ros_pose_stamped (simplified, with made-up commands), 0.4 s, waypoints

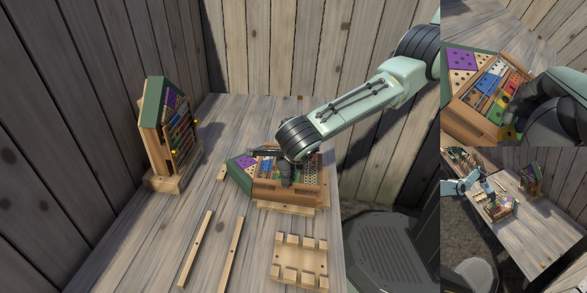R 619 208 114, -1 -1 -100, -16 -99 1, 22, tips 21 34 148, 31 75 150, 7 75 149, -14 52 67. Base. Camera 698 751 637, 15 -79 -59, -99 -11 -10
pose: {position: {x: 0.6193, y: 0.2078, z: 0.1145}, orientation: {x: 0.997, y: -0.080, z: -0.003, w: 0.007}}
gripper: {position: 0.0217}
thumb: {thumb_x: 0.0205, thumb_y: 0.0340, thumb_z: 0.1484}
index: {index_x: 0.0313, index_y: 0.0747, index_z: 0.1499}
middle: {middle_x: 0.0075, middle_y: 0.0748, middle_z: 0.1491}
ring: {ring_x: -0.0142, ring_y: 0.0521, ring_z: 0.0671}
base: {forward: 0.0000, left: 0.0000, turn_left: 0.000}

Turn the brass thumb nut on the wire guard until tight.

pose: {position: {x: 0.6195, y: 0.2080, z: 0.1163}, orientation: {x: 0.994, y: 0.109, z: -0.001, w: 0.004}}
gripper: {position: 0.0340}
thumb: {thumb_x: 0.0196, thumb_y: 0.0291, thumb_z: 0.1482}
index: {index_x: 0.0313, index_y: 0.0822, index_z: 0.1499}
middle: {middle_x: 0.0075, middle_y: 0.0808, middle_z: 0.1491}
ring: {ring_x: -0.0132, ring_y: 0.0489, ring_z: 0.0753}
